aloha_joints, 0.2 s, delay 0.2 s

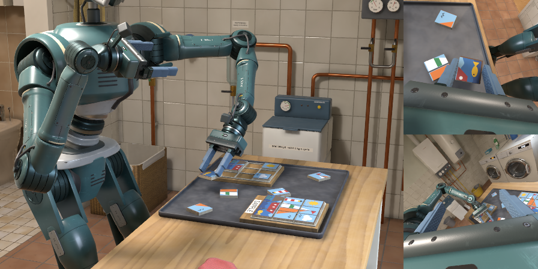R joints 31 33 11 131 -78 77 11, 377 -145 1218, 32 94 -10, 85 -33 -40, 110. L joints 95 52 -130 112 -41 29 -83, 364 105 866, -10 -72 -69, -99 13 1, 49. Torso joints 402. Base. Camera 1295 -1336 1426, -54 80 -26, 83 56 0
[1.653, 0.903, -2.263, 1.948, -0.712, 0.506, -1.452, 0.45, 0.542, 0.567, 0.195, 2.284, -1.363, 1.348, 0.187, 1.00, 0.402, 0.000, 0.000, 0.000]

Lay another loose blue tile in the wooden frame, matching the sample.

[1.516, 1.313, -2.132, 2.023, -0.930, 0.510, -1.295, 0.43, 0.540, 0.567, 0.195, 2.285, -1.364, 1.348, 0.185, 1.00, 0.403, 0.000, 0.000, 0.000]
